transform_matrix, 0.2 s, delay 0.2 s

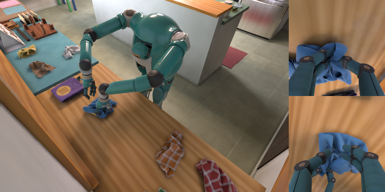R 559 -56 888, 17 8 -98, -86 -47 -19, 24, tips 0 -21 146, 12 20 147, -12 20 147. L 571 77 829, 20 -17 -96, 98 4 20, 1, tips 0 8 142, 12 -11 145, -12 -10 145. Base. Camera 827 775 1761, -46 -49 -74, -73 68 0
right matrix: 0.476 -0.862 0.173 0.559 -0.879 -0.469 0.082 -0.056 0.011 -0.191 -0.981 0.888; gripper: 0.024; thumb: 0.000 -0.021 0.146; index: 0.012 0.020 0.147; middle: -0.012 0.020 0.147
left matrix: -0.002 0.979 0.203 0.571 0.985 0.037 -0.167 0.077 -0.171 0.200 -0.965 0.829; gripper: 0.001; thumb: 0.000 0.008 0.142; index: 0.012 -0.011 0.145; middle: -0.012 -0.010 0.145
base: 0.000 0.000 0.000

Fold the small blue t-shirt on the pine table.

right matrix: 0.676 -0.729 0.113 0.515 -0.737 -0.672 0.073 -0.053 0.023 -0.132 -0.991 0.900; gripper: 0.028; thumb: 0.000 -0.023 0.146; index: 0.012 0.022 0.147; middle: -0.012 0.022 0.147
left matrix: -0.003 0.987 0.160 0.571 0.970 0.042 -0.238 0.077 -0.242 0.155 -0.958 0.830; gripper: 0.000; thumb: 0.000 -0.013 0.130; index: 0.012 0.007 0.137; middle: -0.012 0.008 0.136
